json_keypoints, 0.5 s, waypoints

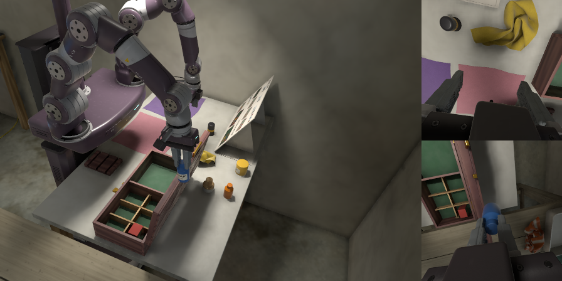R 470 -198 376, 13 1 -99, 99 1 13, 22. L 303 269 211, 1 0 -100, -1 -100 0, 94. Base. Camera 718 -823 1060, -20 73 -66, 93 35 11
{"right": {"points": [454.5, -198.3, 495.4, 448.7, -197.7, 373.7, 490.4, -197.4, 379.0]}, "left": {"points": [302.0, 269.4, 330.7, 302.1, 212.3, 210.7, 303.3, 326.3, 210.7]}, "base": [0.0, 0.0, 0.000]}

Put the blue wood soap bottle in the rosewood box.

{"right": {"points": [369.9, -212.8, 478.4, 358.3, -212.7, 357.6, 394.8, -212.5, 359.6]}, "left": {"points": [301.7, 269.3, 330.8, 301.9, 212.3, 210.8, 303.1, 326.3, 210.8]}, "base": [0.1, 0.1, 0.000]}
